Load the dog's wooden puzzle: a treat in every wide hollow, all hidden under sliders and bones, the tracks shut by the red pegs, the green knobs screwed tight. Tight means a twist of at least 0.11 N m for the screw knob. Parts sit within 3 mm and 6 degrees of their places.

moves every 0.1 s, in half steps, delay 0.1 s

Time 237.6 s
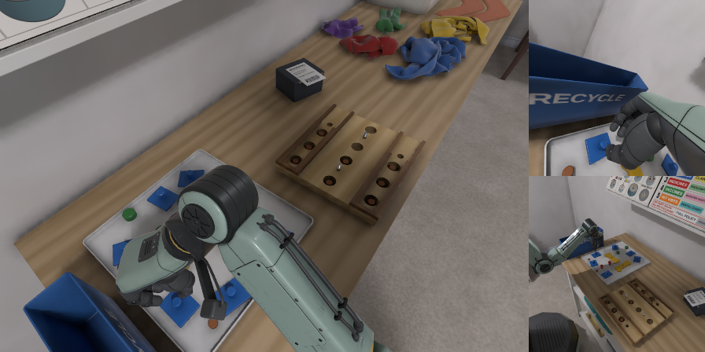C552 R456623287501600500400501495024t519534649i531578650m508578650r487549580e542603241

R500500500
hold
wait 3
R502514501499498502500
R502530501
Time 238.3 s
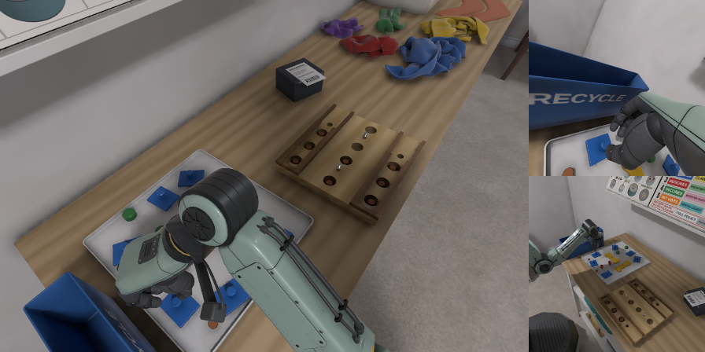C552 R456624287500600500400500495024t519534649i531578650m508578650r487549580e542603240

R502540499
R501542498
R500534500
R500522500
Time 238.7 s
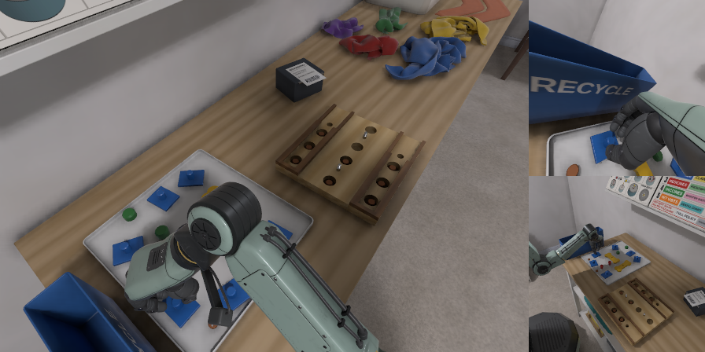C552 R456632287500600500400500494024t519534649i531578650m508578650r487549580e544604238

hold
R500502500
hold
hold
Rt500503500i500497500m500497500
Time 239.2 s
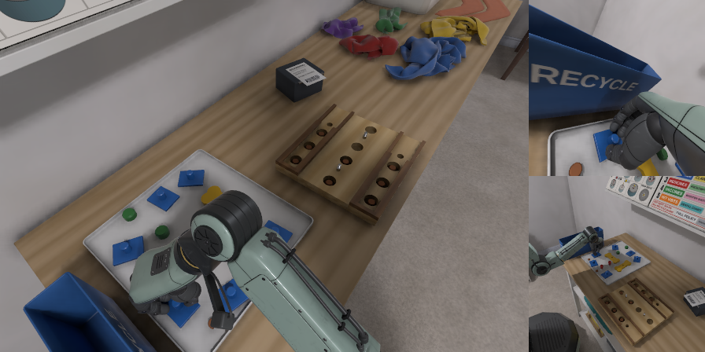C552 R456634287500600500400500494024t519534649i531578650m508578650r487549580e545605237

Rt500505500i500496500m500495500
Ri500496500
Rt500504500i500496500m500495500
Rt500504500i500496500m500495500
Rt500504500i500496500m500495500
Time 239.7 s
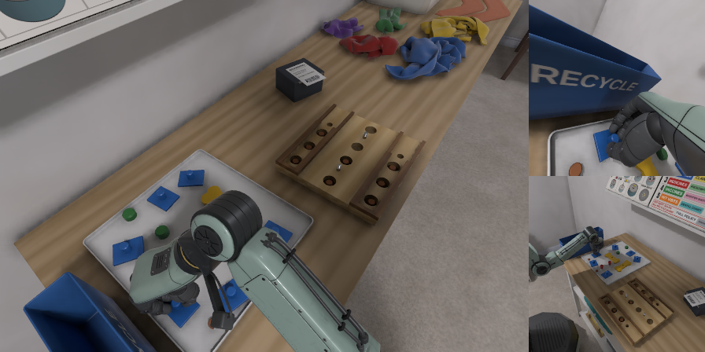C552 R456634287500600500400500494015t520539649i531574650m508573650r487549580e545605237

Rt500499500i500495500m500498500
Rt500501500i500499500
Rt500506498i500499499m500498498r500500498
Rt501509498i499499499m500497499r500500496
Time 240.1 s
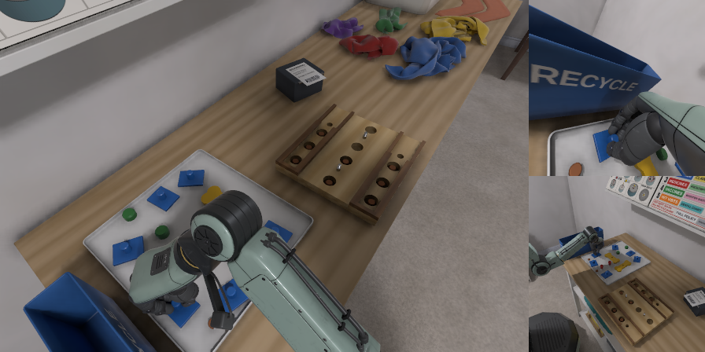C552 R456634287500600500400500494012t519539649i531570650m508570650r487549580e545605237

Rt501507498m500498499
Ri499497499m500497499r500500496
Rr500500497
Rt500505499r500500497
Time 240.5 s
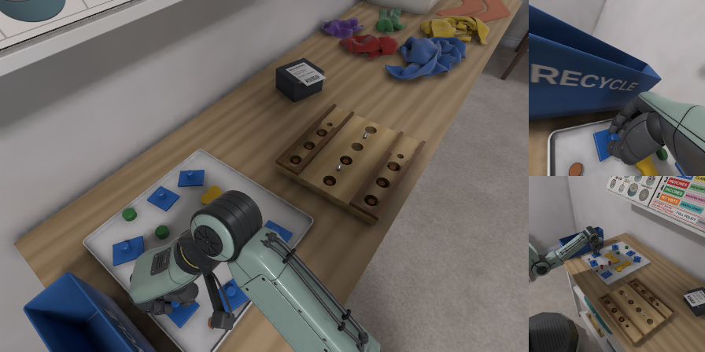C552 R456634287500600500400500494010t520542648i530571650m508570650r487549576e545605237

Rr500500497
R500490500
R500476500r500501498
R503454505
